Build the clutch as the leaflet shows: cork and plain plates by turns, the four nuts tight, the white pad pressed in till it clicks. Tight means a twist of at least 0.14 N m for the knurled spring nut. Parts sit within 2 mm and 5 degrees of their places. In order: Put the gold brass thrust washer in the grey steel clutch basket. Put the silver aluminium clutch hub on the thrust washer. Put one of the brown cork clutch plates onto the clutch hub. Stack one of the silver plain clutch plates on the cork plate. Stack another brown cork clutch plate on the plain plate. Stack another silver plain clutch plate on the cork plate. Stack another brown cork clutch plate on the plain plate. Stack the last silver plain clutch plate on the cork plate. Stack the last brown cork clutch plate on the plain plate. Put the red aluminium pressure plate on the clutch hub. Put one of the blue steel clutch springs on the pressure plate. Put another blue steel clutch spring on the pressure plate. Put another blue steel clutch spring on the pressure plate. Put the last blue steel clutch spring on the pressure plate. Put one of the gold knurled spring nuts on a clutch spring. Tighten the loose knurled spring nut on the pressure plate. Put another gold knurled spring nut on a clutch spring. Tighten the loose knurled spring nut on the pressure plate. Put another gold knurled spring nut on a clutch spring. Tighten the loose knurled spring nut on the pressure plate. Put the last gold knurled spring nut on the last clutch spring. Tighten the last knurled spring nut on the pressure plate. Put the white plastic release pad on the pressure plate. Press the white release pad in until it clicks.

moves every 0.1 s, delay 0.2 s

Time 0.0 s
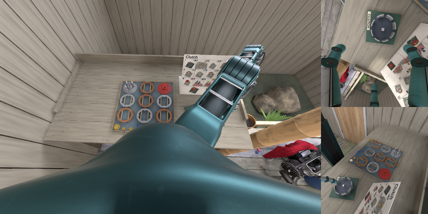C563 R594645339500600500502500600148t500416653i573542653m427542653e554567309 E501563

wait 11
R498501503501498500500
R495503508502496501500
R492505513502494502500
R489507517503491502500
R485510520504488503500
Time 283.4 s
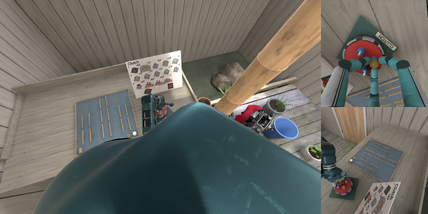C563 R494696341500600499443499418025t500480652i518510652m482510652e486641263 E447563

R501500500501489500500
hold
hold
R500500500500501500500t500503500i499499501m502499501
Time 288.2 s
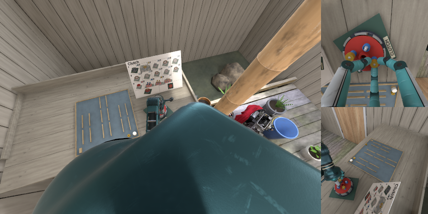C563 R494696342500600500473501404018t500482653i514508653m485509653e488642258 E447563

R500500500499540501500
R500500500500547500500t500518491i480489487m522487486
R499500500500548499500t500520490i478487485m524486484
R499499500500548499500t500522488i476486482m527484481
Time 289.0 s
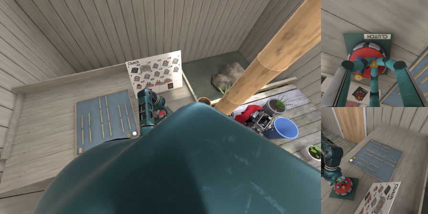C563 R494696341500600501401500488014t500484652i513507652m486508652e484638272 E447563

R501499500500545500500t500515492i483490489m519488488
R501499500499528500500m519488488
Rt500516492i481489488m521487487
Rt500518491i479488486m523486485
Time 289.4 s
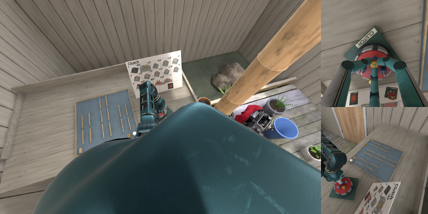C563 R494696342500600500415500552015t500484652i513508652m486508652e484631284 E447563

Rt500520489i476486483m525485482
Rt500516492i481489488m521488487
Rt500505498i493496497m507496497
R500499499500495500500t500499500i501500500m499500500
R500500499500478500500t500499500i501501500m499501500
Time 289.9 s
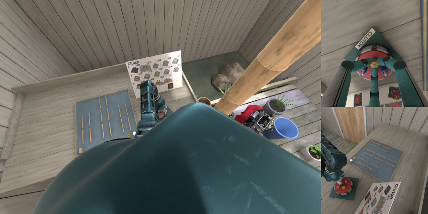C563 R494696342500600500416500554015t500484652i513508652m486508652e484630286 E447563

R500500499500461500500t500498500i501501500m499501500
R500500499501453500500t500498500i502501500m498501500
R500500500501451500500t500497499i502501499m498501499
R500500500500451500500m498501499
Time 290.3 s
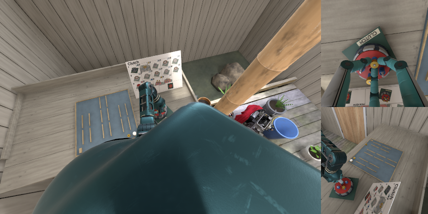C563 R494696341500600499403500526020t500482653i515509653m484509653e483633281 E447563

R500500500500452500500t500499500
R500500499501452500500i501501500
R500500499501451500500t500499501i501501501
R500500499500451500500
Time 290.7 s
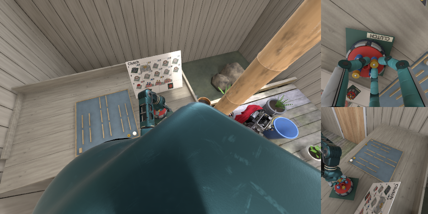C563 R494696342500600499411500455024t500479652i517510652m482510652e485639269 E447563

R500500500500455500500
R501500501501472500500
hold
hold
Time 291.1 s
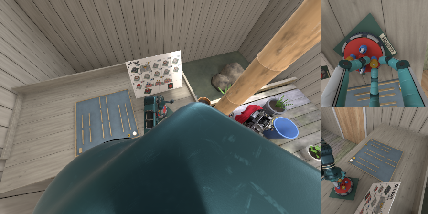C563 R493696342500600499462499407026t500479653i518511653m482511652e488642260 E447563

hold
Rt500506500i495497500m504498500
R500500499
R500500499500501500500t500506500i495497500
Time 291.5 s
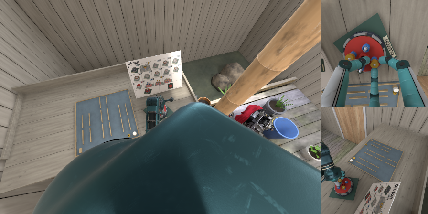C563 R494696342500600500470500405026t500479653i518510653m482511652e488642259 E447563

R500500499500502500500t500501499i495497499m504498500
R499500499500506500500t500509495i490494494m509495495
R499500500500512500500t500517491i481489487m519489488
R500500500499525500500t500523487i474485481m525485482
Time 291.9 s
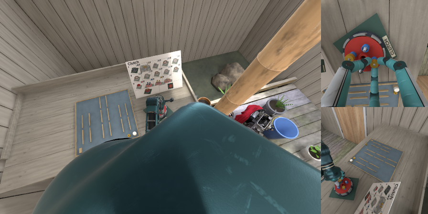C563 R494696342500600500468500405018t500483653i514508653m485509653e488642259 E447563

R500500500500539500500i475486483
R500499500500545500500i476486483
R500499500500546500500
R500499500500547500500
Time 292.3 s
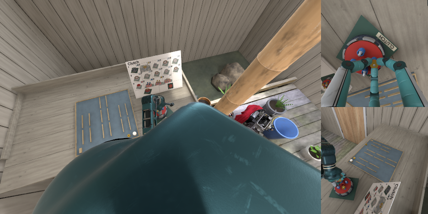C563 R494696341500600500430500428014t500485652i512507652m486508651e486641262 E447563

R500499500500548500500
R500499500500547500500
R500499500499547500500
R500499500499547500500
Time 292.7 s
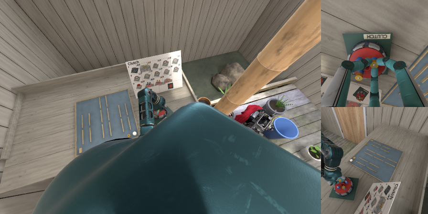C563 R494696341500600501401500490014t500485652i513507652m486508651e484637272 E447563

R500499500500544500500
R501499500500528500500
Rt500521489i479487485m525484483
Rm526484482
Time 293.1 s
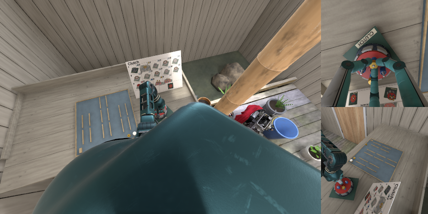C563 R494696341500600501414500551014t500485652i511506651m485509652e484631284 E447563

hold
Rt500515492i482490489m520487487
R500500500500499500500t500505498i493496497m507495497
R500500500500495500500t500499500i501500500m499500500
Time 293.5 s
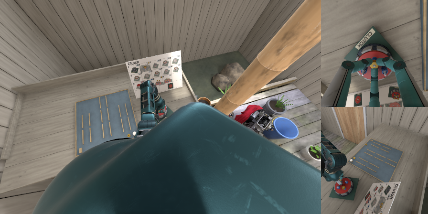C563 R494696342500600500416500554014t500485652i512507651m485509652e484630286 E447563

R500500500500478500500t500499500
R500500500500461500500t500498499i501500499m499501499
R500500500500453500500t500498499i501500499m498501499
R499500500500451500500t500498500m498501500
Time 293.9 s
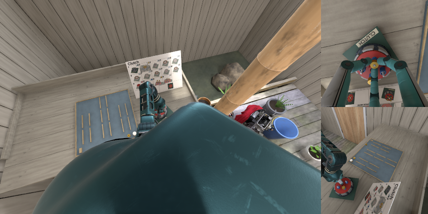C563 R494696342500600500406500534019t500483652i514508652m483510652e484632283 E447563

R500500499501450500500i501501499
R500500499501450500500i501500500m500500501
R500500499500451500500
R500500500500451500500t500499500i502501501
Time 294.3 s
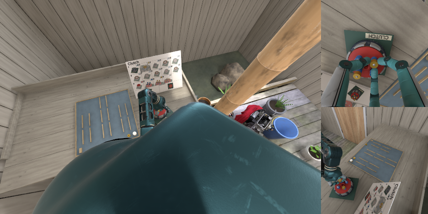C563 R494696342500600500408499462022t500481652i515509651m482511652e484638271 E447563

R500500500501451500500
R501500499501454500500
R501500500501471500500t500499500i501501501
hold
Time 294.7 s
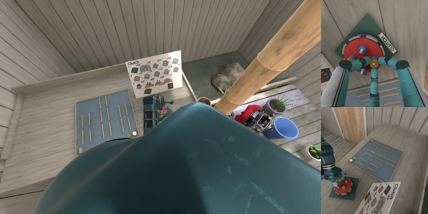C563 R493696342500600500457500410024t500480652i517510652m482510652e487641261 E447563

hold
Rm499500500
Rt500502500i497498500m502499500
Rt500505500i495497500m504497500
